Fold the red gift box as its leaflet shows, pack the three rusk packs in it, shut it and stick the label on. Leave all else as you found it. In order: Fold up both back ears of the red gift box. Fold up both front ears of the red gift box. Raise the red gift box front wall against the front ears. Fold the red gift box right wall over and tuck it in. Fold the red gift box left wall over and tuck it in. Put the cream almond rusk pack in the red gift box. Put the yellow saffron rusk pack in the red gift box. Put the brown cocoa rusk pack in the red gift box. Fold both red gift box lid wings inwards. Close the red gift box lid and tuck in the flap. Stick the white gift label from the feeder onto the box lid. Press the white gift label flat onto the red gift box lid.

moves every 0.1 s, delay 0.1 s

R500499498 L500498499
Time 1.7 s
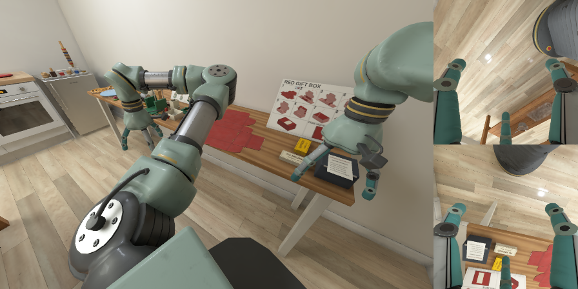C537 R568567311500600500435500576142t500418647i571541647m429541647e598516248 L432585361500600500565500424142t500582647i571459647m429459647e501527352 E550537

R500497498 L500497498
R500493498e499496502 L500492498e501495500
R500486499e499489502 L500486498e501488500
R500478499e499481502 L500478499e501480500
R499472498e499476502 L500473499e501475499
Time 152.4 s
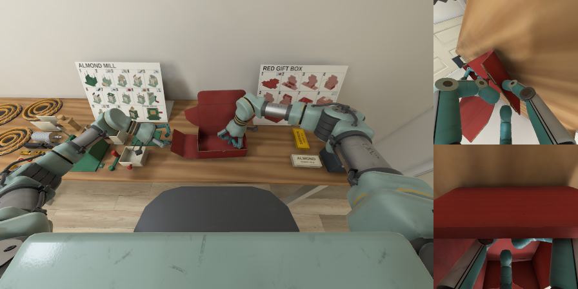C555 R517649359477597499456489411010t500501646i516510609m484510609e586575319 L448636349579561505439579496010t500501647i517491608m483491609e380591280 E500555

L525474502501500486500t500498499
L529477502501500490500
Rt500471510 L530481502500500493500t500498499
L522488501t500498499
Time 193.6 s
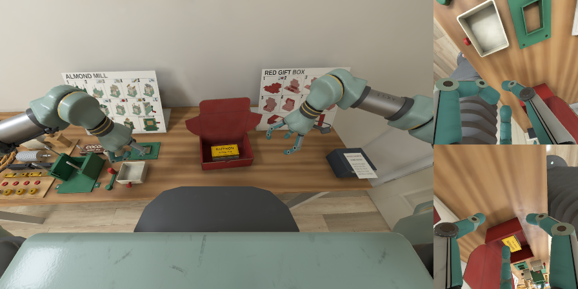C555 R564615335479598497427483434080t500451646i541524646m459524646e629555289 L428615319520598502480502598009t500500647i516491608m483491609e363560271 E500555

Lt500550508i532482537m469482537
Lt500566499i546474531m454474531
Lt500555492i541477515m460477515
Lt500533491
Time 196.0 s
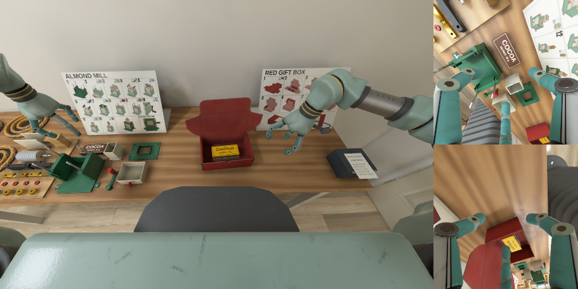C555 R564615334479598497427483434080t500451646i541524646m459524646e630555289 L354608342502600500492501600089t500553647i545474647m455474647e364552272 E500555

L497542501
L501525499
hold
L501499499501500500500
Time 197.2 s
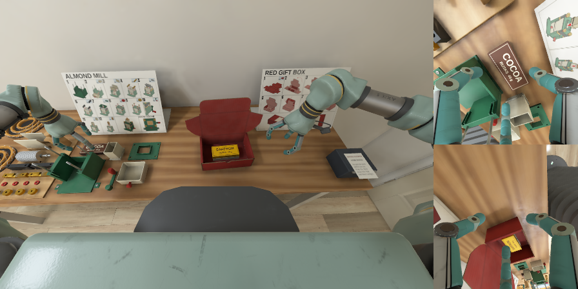C555 R564615334479598497427483434080t500451646i541524646m459524646e630555289 L350635343500600500493500600091t500554647i546473647m453473647e367564276 E500555

L501530498
L502525499
L501518499
L501509499
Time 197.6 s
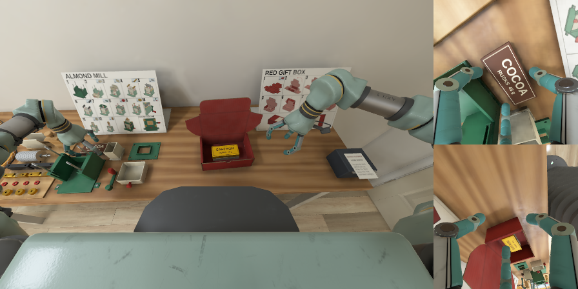C555 R564615334479598497427483434080t500451646i541524646m459524646e630555289 L350647343500600500493500600091t500554647i546473647m453473647e369569277 E500555

hold
hold
hold
hold
hold
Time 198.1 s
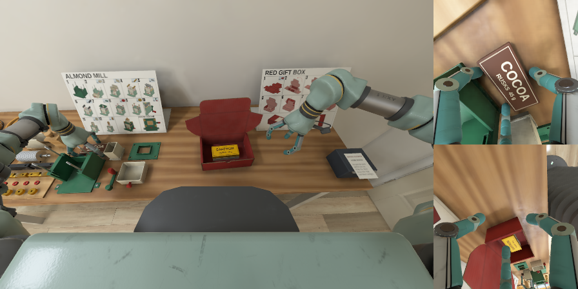C555 R564615334479598497427483434080t500451646i541524646m459524646e630555289 L350648343500600500493500600091t500554647i546473647m453473647e369570278 E500555

hold
hold
L501498500
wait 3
Lt500496500i497502500m503502500
Lt500495500i496502500m504502500
Lt500495500i496502500
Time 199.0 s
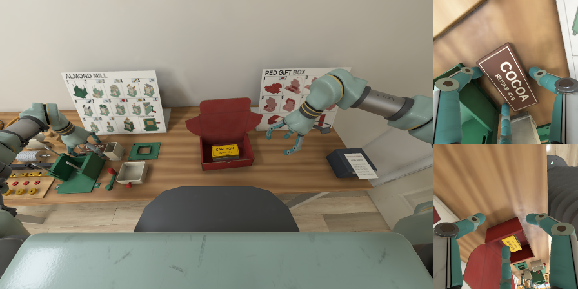C555 R564615334479598497427483434080t500451646i541524646m459524646e630555289 L350648343500600500493500600088t500552647i545474647m454474647e369570278 E500555

Lt500495500i496502500m504502500
Lt500495500i496502500m504502500
Lt500495500i496503500m504502500
Lt500500499i496503500m504502500
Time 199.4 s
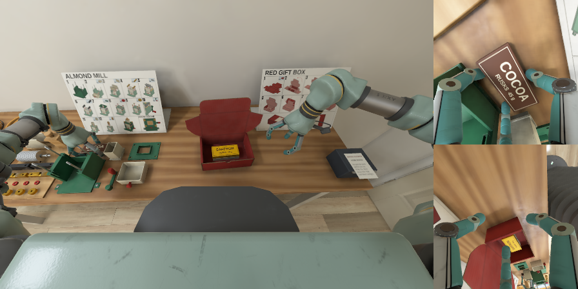C555 R564615334479598497427483434080t500451646i541524646m459524646e630555289 L350648344500600500493500600077t500546647i540477647m459476647e369570278 E500555

Lt500501500i500500499m504503500
Li501500500m504503500
Lm504503500
Li501500500m505503500
Lt500496499i495503499m504503499
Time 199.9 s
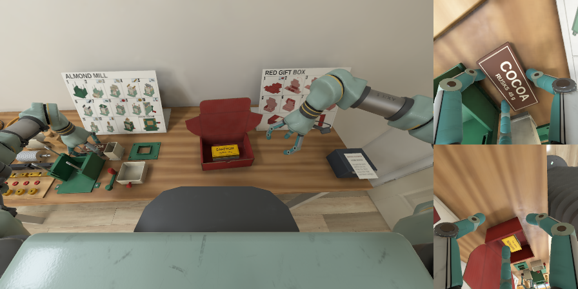C555 R564615334479598497427483434080t500451646i541524646m459524646e630555289 L350648343500600500493500600076t500548647i540477647m463478647e369570278 E500555

Lt500492499i491505499m507505498
Lt500492499i491505499
Lt500490499i493505499m507506498
Li496505499
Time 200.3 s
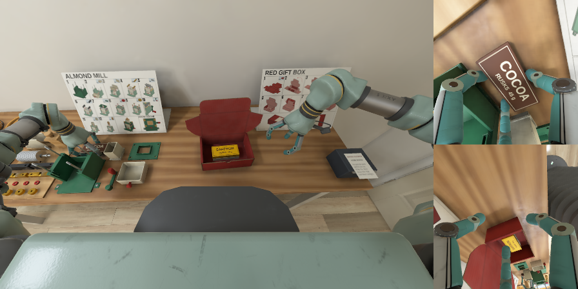C555 R564615334479598497427483434080t500451646i541524646m459524646e630555289 L350648343500600500493500600069t500547647i534478646m467479646e369570278 E500555

Lt500491499i497506499m505507499
Lm504507499
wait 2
L501495498i498506499m503508499
L501477499
L500457500
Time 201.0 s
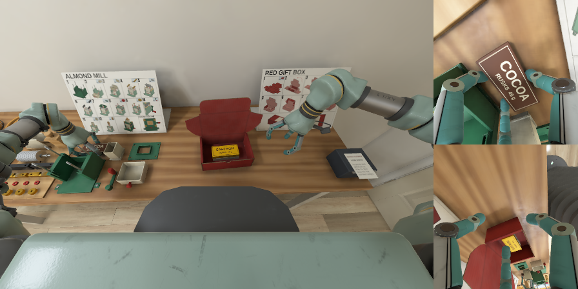C555 R564615334479598497427483434080t500451646i541524646m459524646e630555289 L350648343500600500493500600068t500546647i534479646m467480646e369569277 E500555

L500442501
L501438500
L502438501
L504438501i499506500m502508499
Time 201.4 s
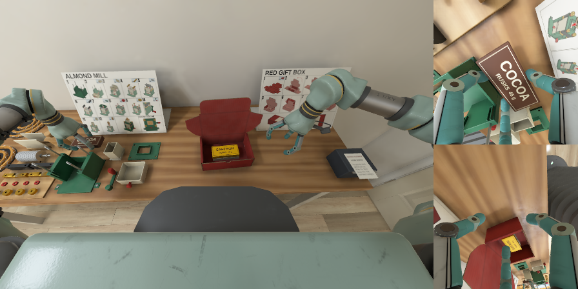C555 R564615334479598497427483434080t500451646i541524646m459524646e630555289 L350629344500600500493500600068t500547647i534479646m467480646e366559275 E500555

L514442500
L528447499
L548463496500499500500
L564478494
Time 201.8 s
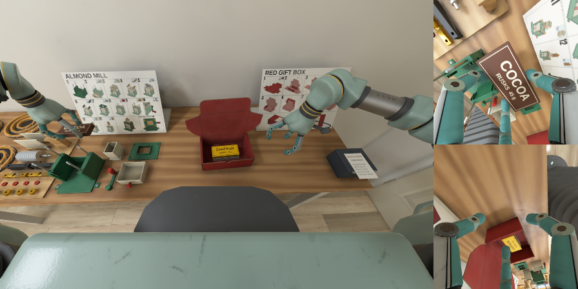C555 R564615334479598497427483434080t500451646i541524646m459524646e630555289 L356610344500600500493500600068t500547647i535479647m467480646e364552273 E500555

L574492491500498500500
L577498490
L576503487
L575505484500499499500
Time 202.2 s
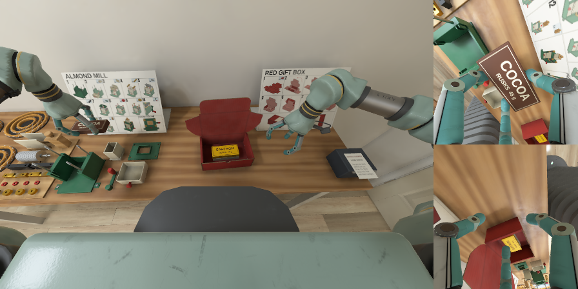C555 R564615334479598497427483434080t500451646i541524646m459524646e630555289 L377607342499600500491500600068t500547647i534479647m467480646e364552273 E500555

L574508480
L574509478
L573511477499499499500
L573511477
